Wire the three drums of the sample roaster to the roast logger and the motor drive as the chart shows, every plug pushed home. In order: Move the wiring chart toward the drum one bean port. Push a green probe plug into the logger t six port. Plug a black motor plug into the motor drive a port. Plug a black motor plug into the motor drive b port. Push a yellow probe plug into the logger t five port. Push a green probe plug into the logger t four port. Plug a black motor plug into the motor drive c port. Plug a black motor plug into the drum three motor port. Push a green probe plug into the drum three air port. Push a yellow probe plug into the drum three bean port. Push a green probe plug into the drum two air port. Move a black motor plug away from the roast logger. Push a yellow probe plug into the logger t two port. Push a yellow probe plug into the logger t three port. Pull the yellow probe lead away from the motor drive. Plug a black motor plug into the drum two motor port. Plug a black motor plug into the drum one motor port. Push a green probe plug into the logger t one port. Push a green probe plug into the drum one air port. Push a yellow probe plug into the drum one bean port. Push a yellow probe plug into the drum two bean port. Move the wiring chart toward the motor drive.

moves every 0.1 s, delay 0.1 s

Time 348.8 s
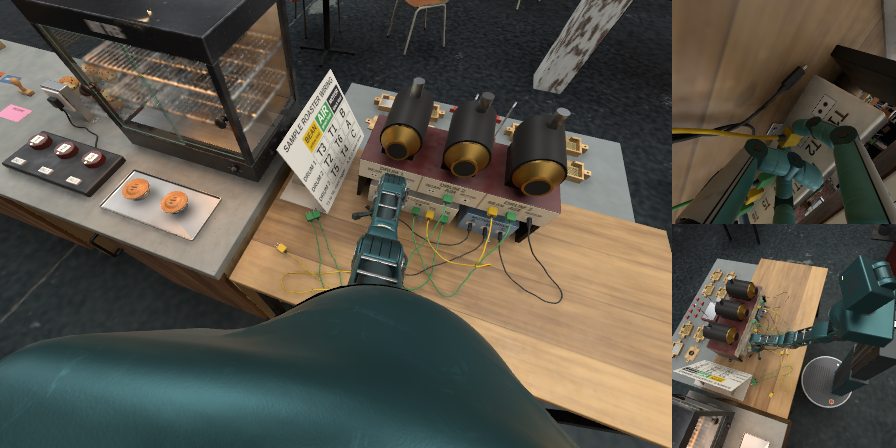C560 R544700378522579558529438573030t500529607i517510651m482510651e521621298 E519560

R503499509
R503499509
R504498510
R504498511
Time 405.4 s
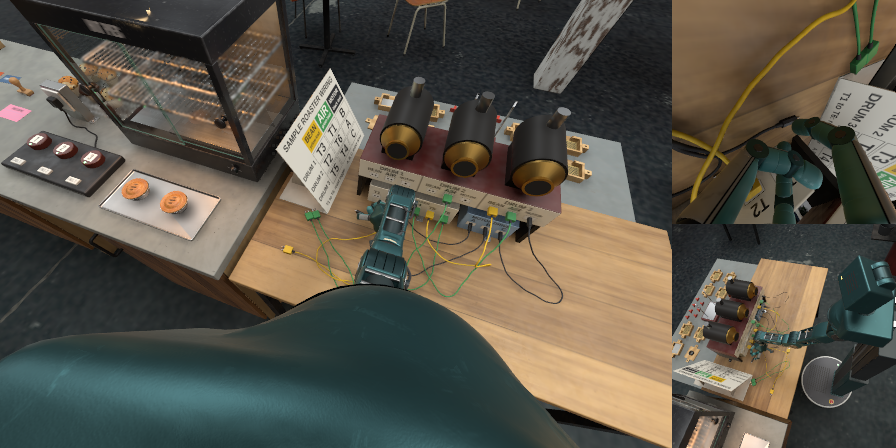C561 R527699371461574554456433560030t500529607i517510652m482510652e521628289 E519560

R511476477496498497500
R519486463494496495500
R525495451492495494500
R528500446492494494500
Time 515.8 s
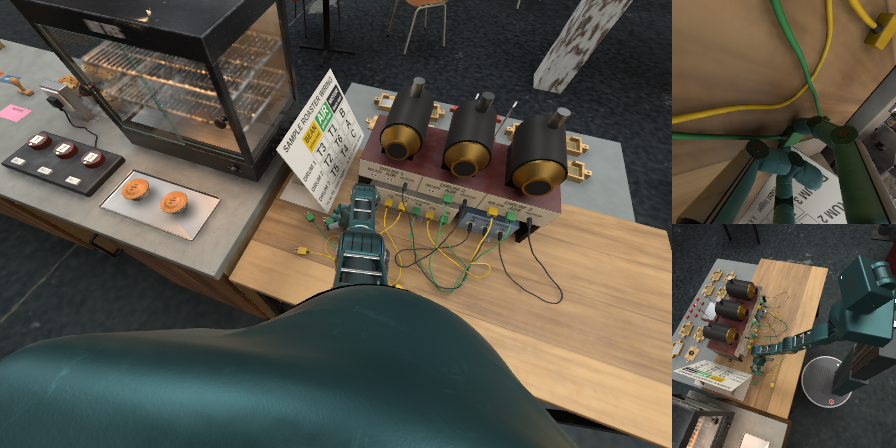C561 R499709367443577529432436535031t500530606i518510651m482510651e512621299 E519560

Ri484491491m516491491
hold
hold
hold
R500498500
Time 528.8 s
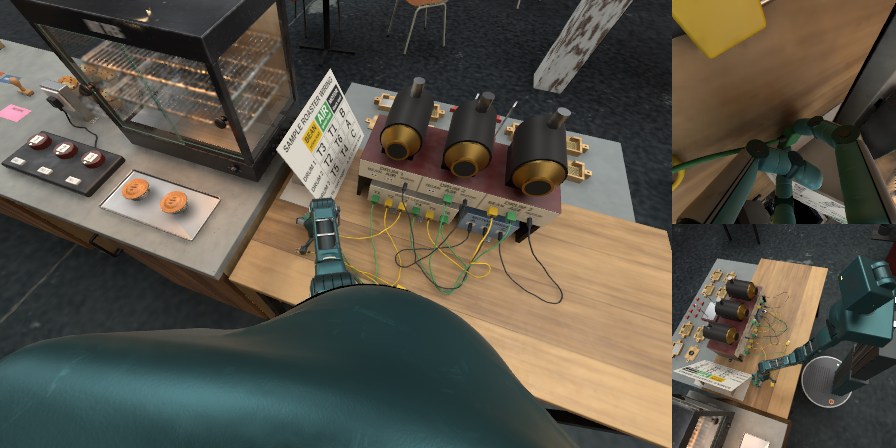C561 R480706369468572561466431564031t500530606i519511651m483510651e500634281 E519560

R508485492501505501500
R513483489501507501500
R520480485500511500500
R527476483500515500500
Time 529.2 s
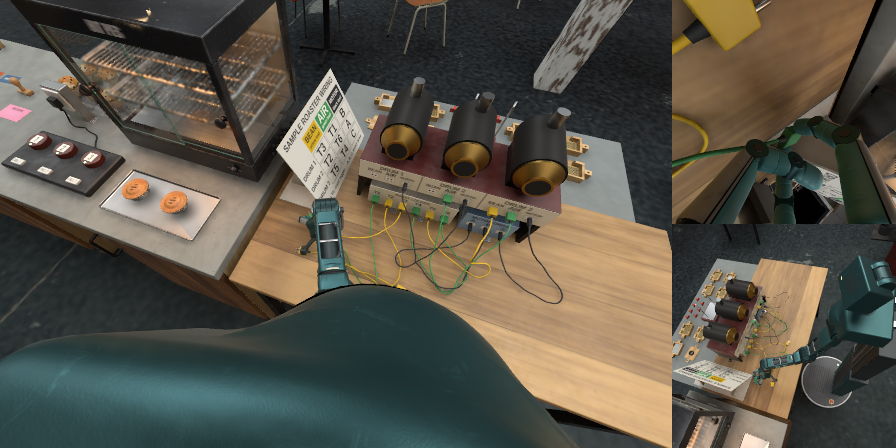C561 R487698363477572565475431568031t500530606i519511651m483510651e502638273 E519560

R536473485501519500500
R544470489501522501500
R548469497501525501500
R550469505501526500500
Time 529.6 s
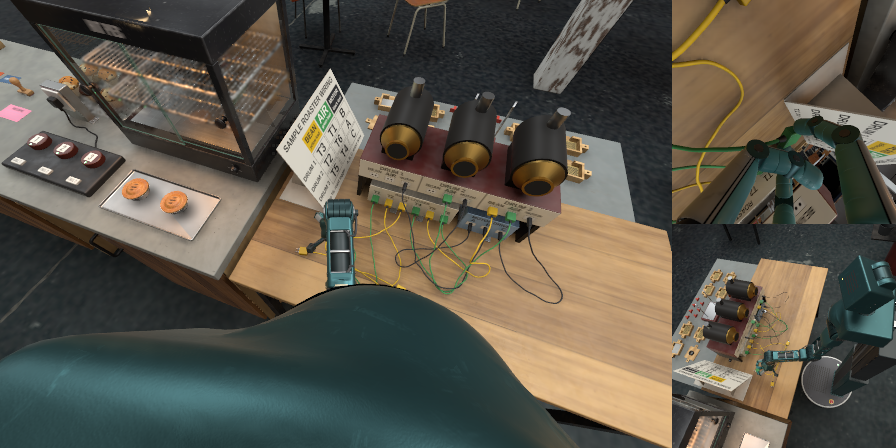C561 R503686360495571570496430571031t500530606i519511651m483510651e505641266 E519560

R551470511501526500500
R550472514501525500500
R546478514501523500500
R542484513501520500500
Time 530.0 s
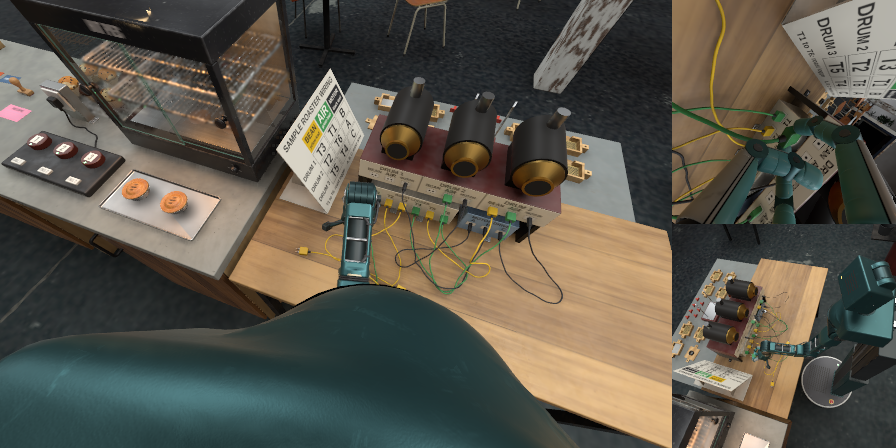C561 R524675365520570569521429567031t500530606i519511651m483510651e509638273 E519560

R535492513500515500500
R527498513500511500500
R517501512500506500500
R509501510
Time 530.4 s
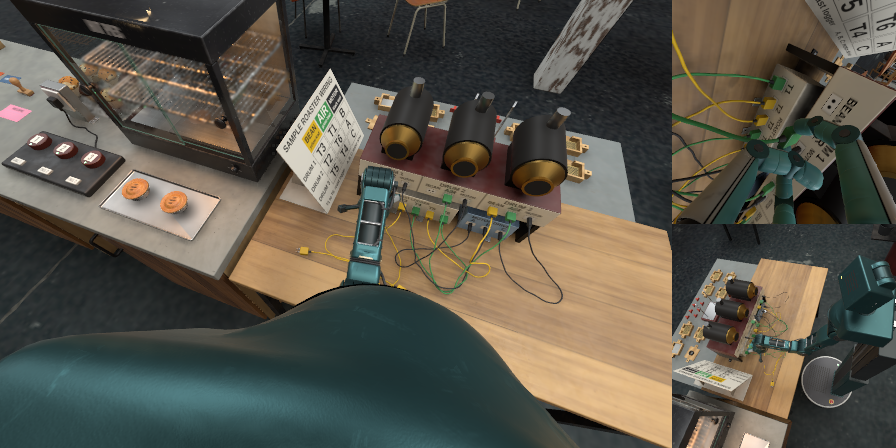C561 R537673370531570564533429562031t500530606i519511651m483510651e512634280 E519560

R503500507
R501499504
R500500502
hold
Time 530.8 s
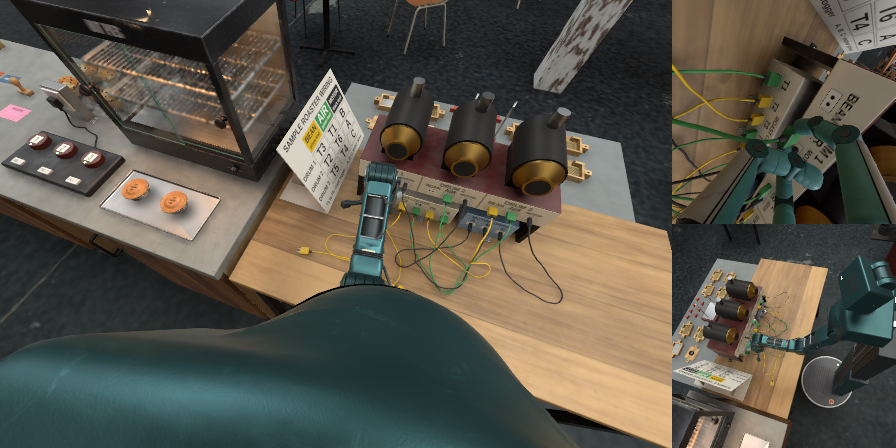C561 R538673372531570564532429562031t500530606i519511651m483510651e513633283 E519560

hold
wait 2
R502500504499499500500
R504499508498498500500
R504499511
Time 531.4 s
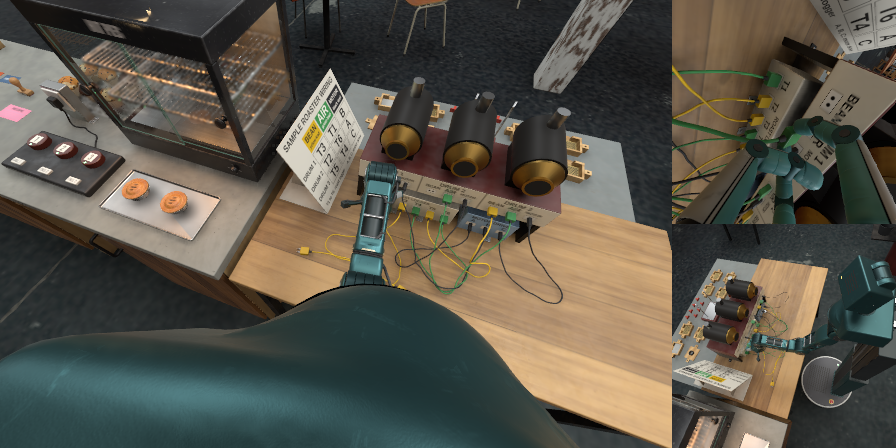C561 R538673374530571564531429563031t500530606i519511651m483510651e514632285 E519560

R504500510
R503500508
R502500505
R501500504
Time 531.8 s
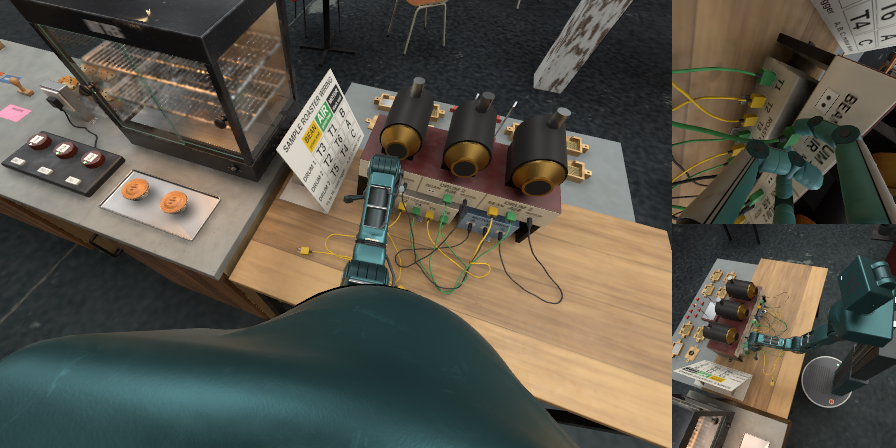C561 R540674377530571563531430564031t500530606i519511651m483510651e515630288 E519560

R501500503
R501499504
R501500504
R502500504
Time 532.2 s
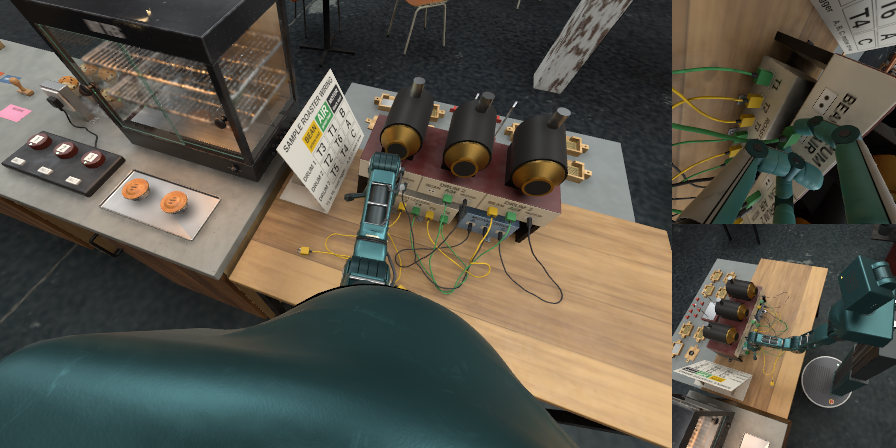C561 R540674379530571563531430564031t500530606i519511651m483510650e515629289 E519560

R502500505
R503499507
R503499508
R503500509
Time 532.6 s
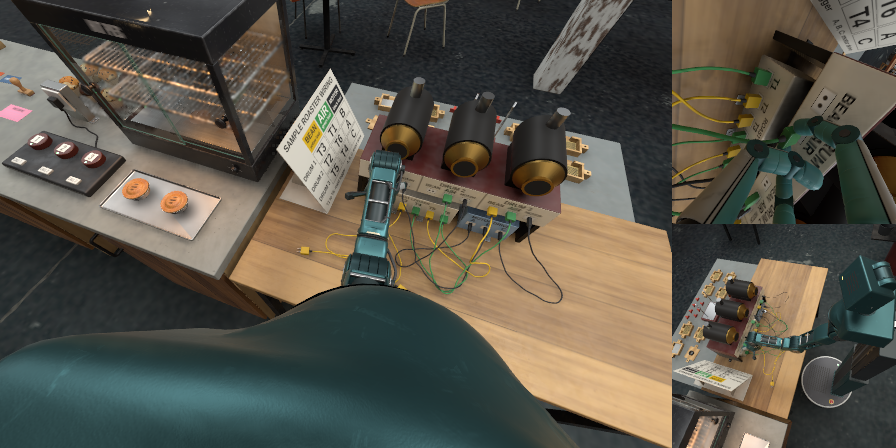C560 R541673380530571563531430564031t500530606i519511651m483510650e516628292 E519560

R503500509
R504499510
R504499511
R505499512
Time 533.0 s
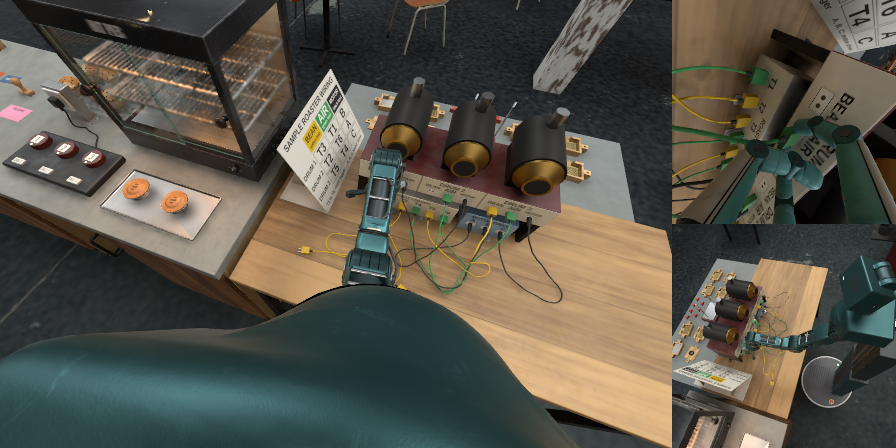C560 R541673382530572563531430564030t500530606i519511650m483510650e516627294 E519560

R505499513
R505499510500500500500
Ri486492493
R501500499i487493494m517490491
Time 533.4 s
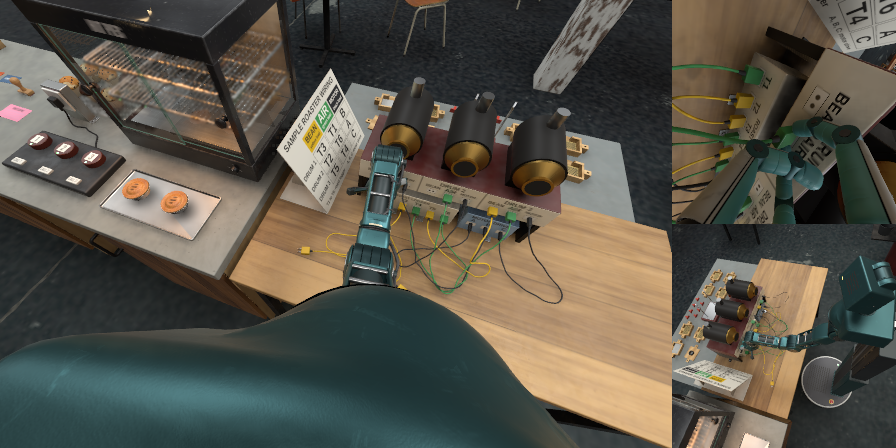C561 R542673383529572563531430565031t500530606i517510649m482510651e517625294 E519560

R500501495
R499501495
hold
hold
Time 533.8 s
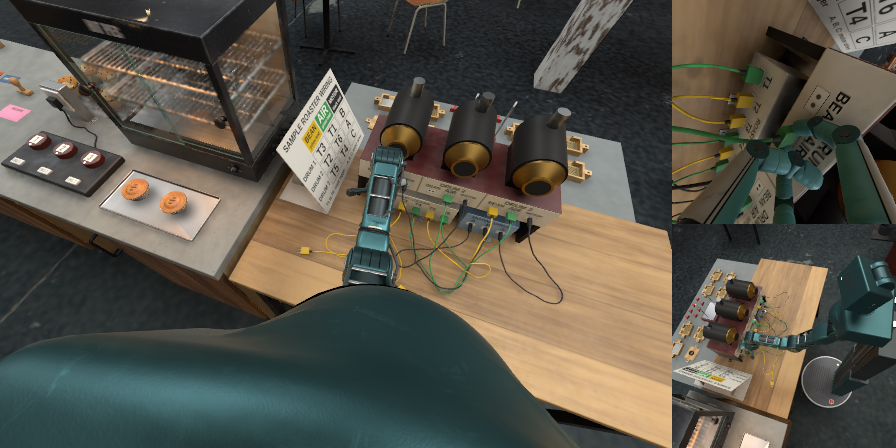C561 R541673382530571564531430564031t500530606i518510650m482510651e516626292 E519560

Ri504502499m499501498
Ri507504498m492504498
Ri507504498
Ri508505498m491505499
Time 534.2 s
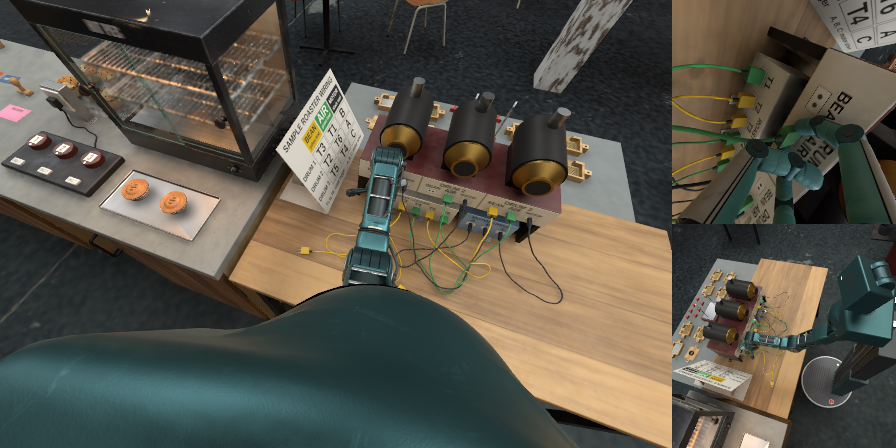C561 R541673381530572563531430564037t500530606i523513649m479512649e516627292 E519560

Ri504502502m495503502
Ri501500503m499501503
Ri497498503m501499503
Ri497498503
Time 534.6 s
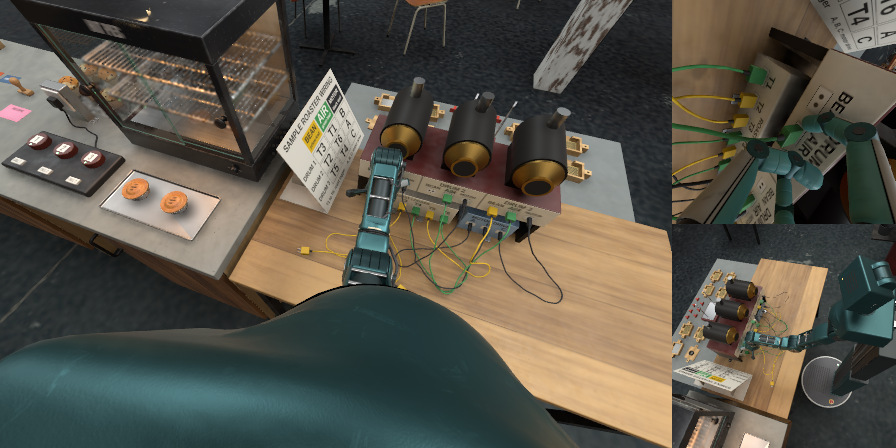C561 R541673381530572563531430564045t500530606i527516650m473516651e516627292 E519560

Ri495497502
Ri499499502
hold
Ri501501500
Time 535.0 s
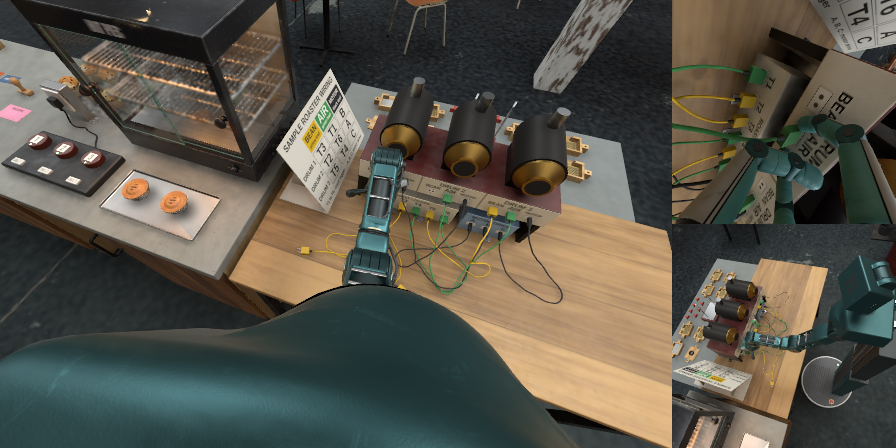C561 R541673381530571563531430564041t500530606i524514653m474515652e516627292 E519560

R500499500i502501499
R499496498i504502499
R499491496i505503498
R499489492500502500500i502501500
